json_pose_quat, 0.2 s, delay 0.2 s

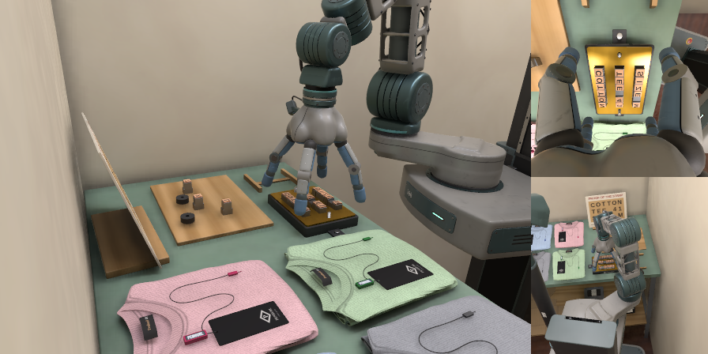R 426 45 58, 0 0 -100, -86 50 0, 160, tips 0 -92 158, 92 0 158, 0 91 159, -92 0 158. Base. Camera 650 702 353, -18 -91 -37, -98 19 2
{"arm": {"position": [0.426, 0.045, 0.058], "rotation": [0.000, 0.498, -0.867, 0.002], "gripper": 0.160, "thumb": [0.000, -0.092, 0.158], "index": [0.092, 0.000, 0.158], "middle": [0.000, 0.091, 0.159], "ring": [-0.092, 0.000, 0.158]}, "base": [0.000, 0.000, 0.000]}

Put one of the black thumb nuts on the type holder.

{"arm": {"position": [0.426, 0.045, 0.060], "rotation": [0.001, 0.498, -0.867, 0.002], "thumb": [0.000, -0.093, 0.157], "index": [0.093, 0.000, 0.158], "middle": [0.000, 0.092, 0.158], "ring": [-0.093, 0.000, 0.157]}}
